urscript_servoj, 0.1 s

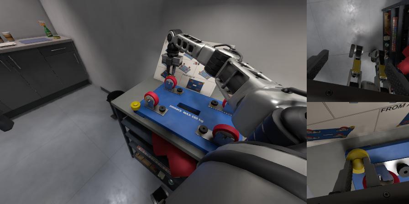R joints 86 48 -73 44 78 -98 65, 547 -472 954, 0 0 -100, -94 -35 0, 22. L joints 119 48 -89 112 117 -103 68, 359 179 1106, 0 0 -100, 0 -100 0, 110. Torso joints 381. Base. Head -34 42. Camera 109 -47 1261, 62 -42 -67, -56 -83 0
servoj([1.5011, 0.8316, -1.2660, 0.7719, 1.3559, -1.7157, 1.1285]) # right
rq_move(203) # right
servoj([2.0809, 0.8375, -1.5513, 1.9610, 2.0473, -1.7994, 1.1831]) # left
rq_move(0) # left
set_torso([0.381])
set_base([0.000, 0.000, 0.0000])
set_head([-0.5932, 0.7314])

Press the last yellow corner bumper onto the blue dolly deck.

servoj([1.5079, 0.8090, -1.2672, 0.7424, 1.3502, -1.7147, 1.1223]) # right
rq_move(254) # right
set_base([0.000, 0.000, -0.0001])
